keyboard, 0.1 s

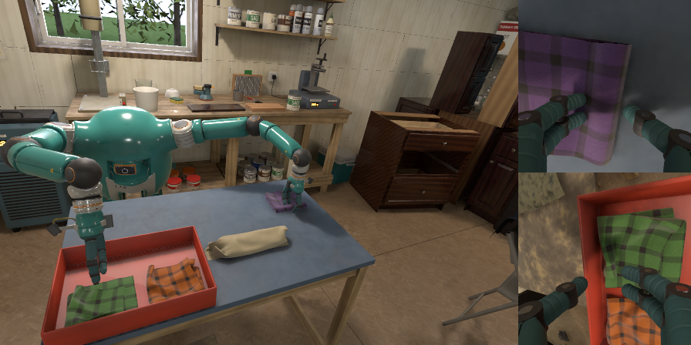R -322 554 484, 18 90 -40, -38 44 81, 37, tips 0 -28 146, 12 27 147, -12 27 147. L 210 670 1018, -2 100 7, 42 7 -90, 41, tips 0 30 145, 12 -29 147, -12 -29 147. Base. Camera 689, 5 46 89, 99 -11 0

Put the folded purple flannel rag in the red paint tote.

L> w1 x4 thumb 0 -3 -1 index 0 2 -1 middle 0 2 0
